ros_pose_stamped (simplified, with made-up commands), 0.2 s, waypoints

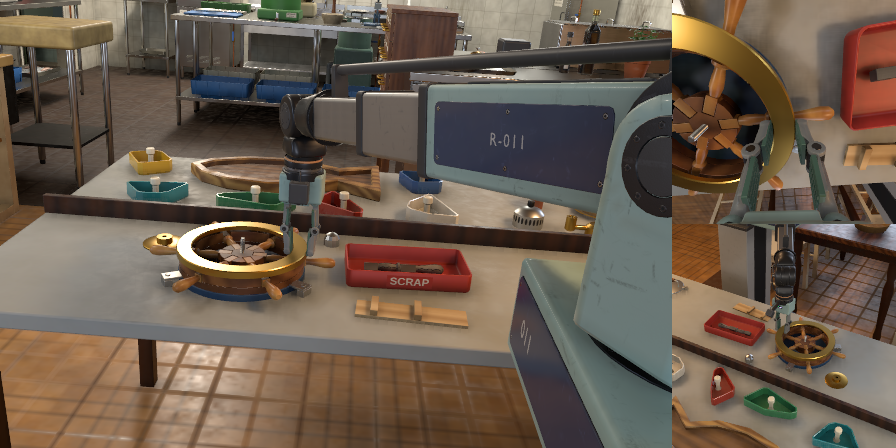R 400 -631 64, 0 0 -100, -100 2 0, 27. Base. Camera 288 393 500, 5 -93 -36, -100 -7 7
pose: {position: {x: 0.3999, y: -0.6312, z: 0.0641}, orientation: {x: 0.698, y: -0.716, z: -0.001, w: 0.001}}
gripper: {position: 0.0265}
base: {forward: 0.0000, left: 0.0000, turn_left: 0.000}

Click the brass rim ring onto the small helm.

pose: {position: {x: 0.3997, y: -0.6311, z: 0.0628}, orientation: {x: 0.698, y: -0.716, z: -0.002, w: -0.003}}
gripper: {position: 0.0437}
base: {forward: -0.0001, left: 0.0000, turn_left: 0.000}
